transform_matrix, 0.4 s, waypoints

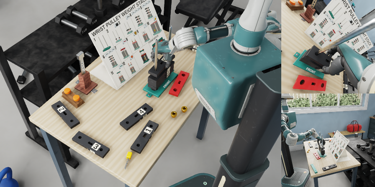R 489 0 133, 7 -9 -99, 87 50 2, 40, tips 14 19 125, 23 74 125, 6 74 125, -11 43 56, -22 42 51. Base. Camera -425 539 1108, 60 -29 -75, -43 -90 0
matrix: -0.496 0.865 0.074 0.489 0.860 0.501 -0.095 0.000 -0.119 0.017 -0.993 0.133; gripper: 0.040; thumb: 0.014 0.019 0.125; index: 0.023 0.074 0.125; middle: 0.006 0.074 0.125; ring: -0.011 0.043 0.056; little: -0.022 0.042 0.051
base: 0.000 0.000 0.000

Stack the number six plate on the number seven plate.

matrix: -0.496 0.865 0.077 0.489 0.860 0.502 -0.093 0.000 -0.119 0.020 -0.993 0.110; gripper: 0.025; thumb: 0.018 0.054 0.113; index: 0.022 0.055 0.121; middle: 0.006 0.058 0.120; ring: -0.011 0.043 0.055
